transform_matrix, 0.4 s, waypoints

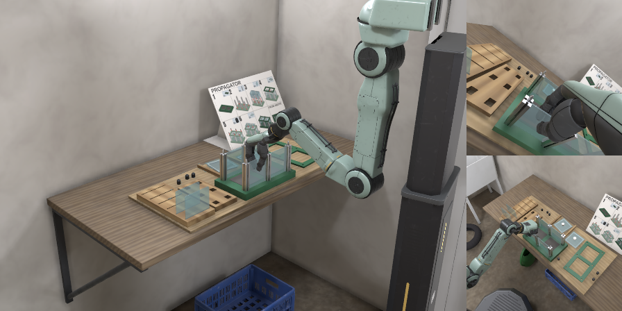R 527 -101 982, 5 -3 -100, 95 -31 6, 2, tips 19 45 149, 31 65 150, 8 67 150, -13 52 68. Base. Camera -383 1640 1913, 46 -79 -41, -86 -50 0
matrix: 0.308 0.950 0.049 0.527 0.951 -0.307 -0.027 -0.101 -0.011 0.055 -0.998 0.982; gripper: 0.002; thumb: 0.019 0.045 0.149; index: 0.031 0.065 0.150; middle: 0.008 0.067 0.150; ring: -0.013 0.052 0.068
base: 0.000 0.000 0.000

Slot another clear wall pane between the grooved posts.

matrix: 0.310 0.949 0.050 0.527 0.951 -0.309 -0.026 -0.101 -0.010 0.056 -0.998 0.981; gripper: 0.015; thumb: 0.020 0.038 0.149; index: 0.031 0.073 0.150; middle: 0.008 0.073 0.150; ring: -0.013 0.049 0.075
